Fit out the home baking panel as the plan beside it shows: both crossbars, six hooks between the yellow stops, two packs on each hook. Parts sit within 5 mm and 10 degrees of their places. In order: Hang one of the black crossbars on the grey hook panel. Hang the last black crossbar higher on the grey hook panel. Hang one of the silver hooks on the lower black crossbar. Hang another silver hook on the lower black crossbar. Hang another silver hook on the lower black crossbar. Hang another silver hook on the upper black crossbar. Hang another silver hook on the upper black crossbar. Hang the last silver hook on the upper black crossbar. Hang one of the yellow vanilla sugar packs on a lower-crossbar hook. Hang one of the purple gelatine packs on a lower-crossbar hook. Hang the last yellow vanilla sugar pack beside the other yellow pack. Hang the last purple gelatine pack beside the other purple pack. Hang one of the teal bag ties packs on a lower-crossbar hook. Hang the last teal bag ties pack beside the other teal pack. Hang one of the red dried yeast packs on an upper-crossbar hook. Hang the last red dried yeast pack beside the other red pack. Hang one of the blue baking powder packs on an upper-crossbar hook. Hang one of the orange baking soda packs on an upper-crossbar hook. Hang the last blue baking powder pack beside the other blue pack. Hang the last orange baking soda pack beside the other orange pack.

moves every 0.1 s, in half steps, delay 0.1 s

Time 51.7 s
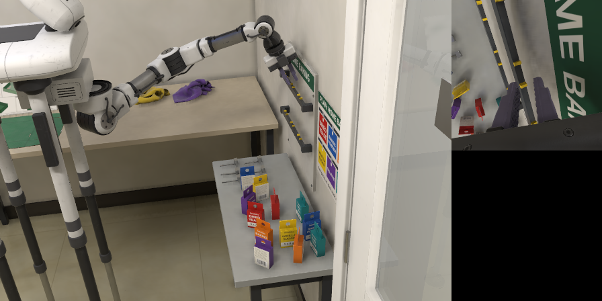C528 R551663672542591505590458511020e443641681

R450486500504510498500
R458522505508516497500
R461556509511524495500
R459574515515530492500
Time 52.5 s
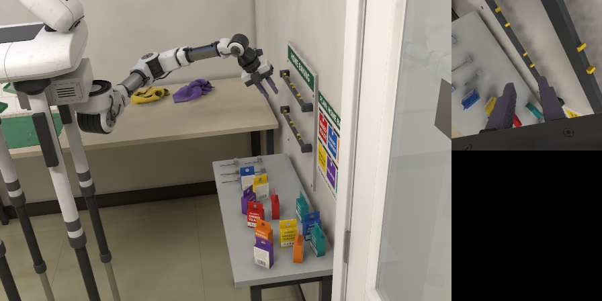C528 R533679676551586506584451475030e420650698

R456584515519532492500e435552528
R456586515521532491500e432554524
R456584517521532489500
R457584515521530489500
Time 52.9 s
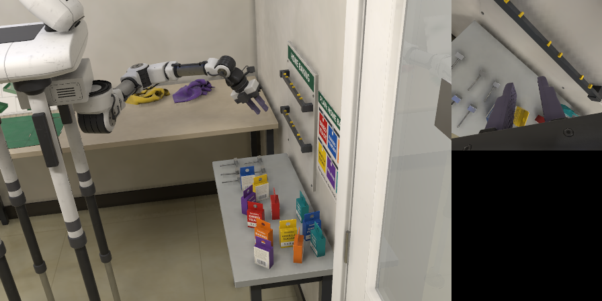C528 R524697679558581506572452450030e406661704

R456586515523530491500e435544510
R456584515523530491500e434540506
R456584515523530491500e430538504
R456584515523528491500e432540500
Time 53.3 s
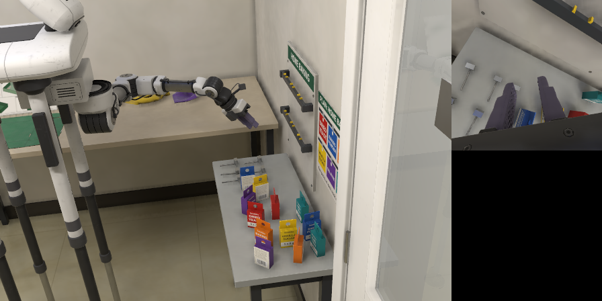C528 R515714683564576506556458428030e392672706

R456584515525528491500e435540496
R456584515525528491500
R456584515525526491500
R456584517527526491500
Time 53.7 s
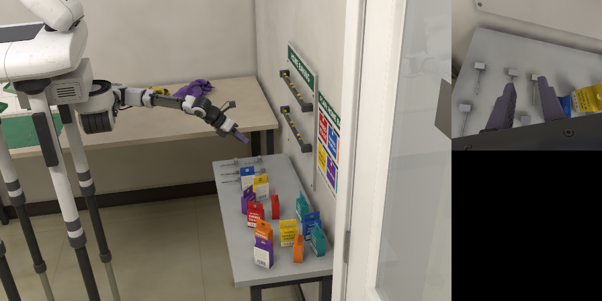C528 R507730686569572506540469414030e378680705

R456584515527526491500
R456584515527526491500
R457580515527524491500
R459576515525522493500
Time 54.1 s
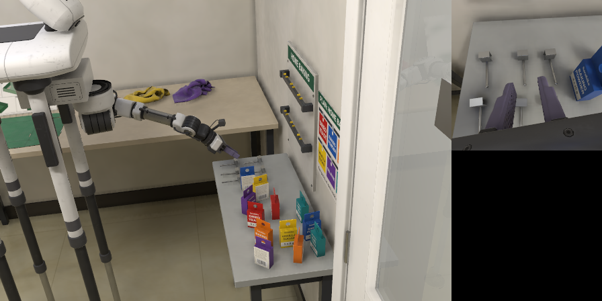C528 R496750689576565506519487403030e367687702

R467560512521518493500
R477542509516512496500
R488522503
hold
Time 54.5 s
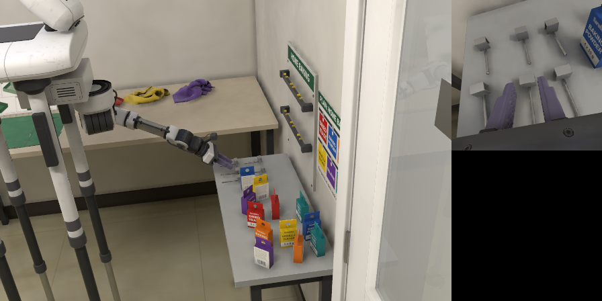C528 R490761691578562506507501400030e360692699

R500500500500500500500
hold
R502502500
R502518500500502500500e501518494
R502534500e503524492
R500540500e505526491
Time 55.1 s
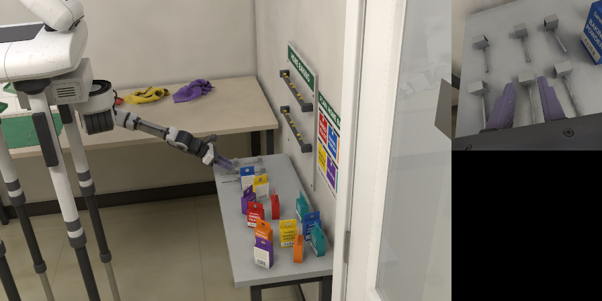C528 R490763691579562506506501400030e360694698

R500536500e505524491
R500522500
hold
hold
